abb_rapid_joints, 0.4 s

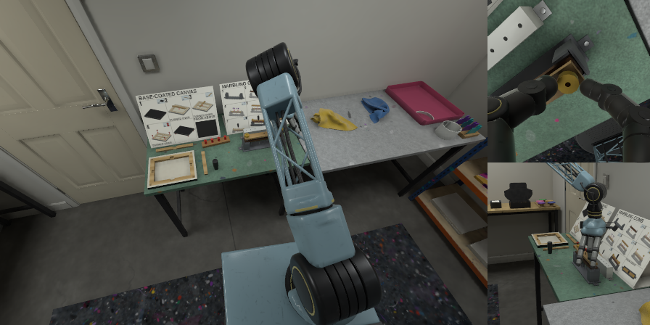R joints -9 62 -32 76 36 52 92, 855 -141 125, 0 -1 -100, -56 -83 0, 24, tips 0 -25 175, 30 108 169, 0 23 177, -30 111 168. Torso joints 607. Camera 14 193 955, 60 -8 -80, -14 -99 0
MoveAbsJ [-8.6,61.7,-32.4,76.3,36.2,52.2,92.1], vmax, fine, tool0;
g_MoveTo 24.2;
Set_thumb [0.0,-24.6,175.2];
Set_index [30.3,108.0,169.1];
Set_middle [0.0,22.9,176.9];
Set_ring [-30.3,111.0,168.2];
Set_torso [607.3];

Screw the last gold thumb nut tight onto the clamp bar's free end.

MoveAbsJ [-3.6,59.7,-23.4,75.8,26.3,50.0,56.6], vmax, fine, tool0;
g_MoveTo 31.7;
Set_thumb [0.0,-28.5,176.3];
Set_index [30.3,123.8,157.2];
Set_middle [0.0,26.3,178.1];
Set_ring [-30.3,123.6,158.1];
